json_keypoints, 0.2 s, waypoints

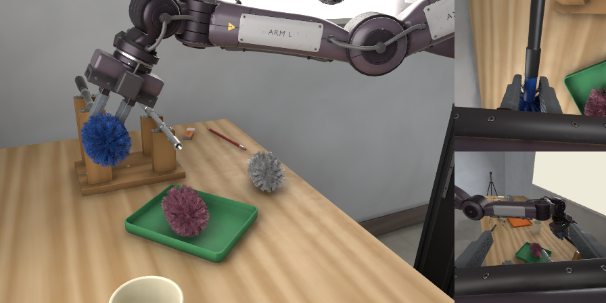R 469 -245 416, 24 97 -7, 96 -22 19, 110. L 771 95 171, 48 9 -87, -86 -15 -49, 24. Camera 717 767 431, -21 -89 -41, -97 22 2
{"right": {"points": [440.9, -361.1, 424.0, 407.1, -230.5, 403.3, 531.5, -259.1, 428.0]}, "left": {"points": [713.9, 84.1, 275.9, 752.3, 91.7, 160.3, 790.5, 98.5, 181.9]}}

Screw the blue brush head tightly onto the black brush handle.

{"right": {"points": [441.0, -361.0, 424.1, 407.3, -230.4, 403.2, 531.7, -259.0, 428.2]}, "left": {"points": [714.0, 84.1, 276.0, 755.0, 92.1, 161.9, 788.0, 98.0, 180.6]}}
